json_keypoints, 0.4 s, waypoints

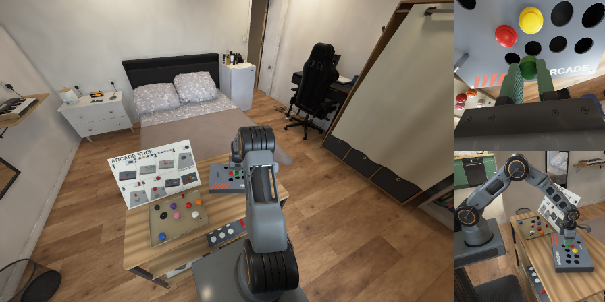R 530 -157 116, -1 1 -100, -38 -93 0, 23. Base. Camera 16 133 817, 68 -30 -67, -40 -92 0
{"arm": {"points": [531.2, -157.9, 236.3, 538.1, -137.4, 116.4, 521.9, -177.0, 116.3]}, "base": [0.0, 0.0, 0.000]}

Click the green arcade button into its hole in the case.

{"arm": {"points": [554.0, -222.5, 218.7, 556.9, -213.0, 98.7, 549.3, -231.5, 98.7]}, "base": [0.1, 0.0, -0.001]}
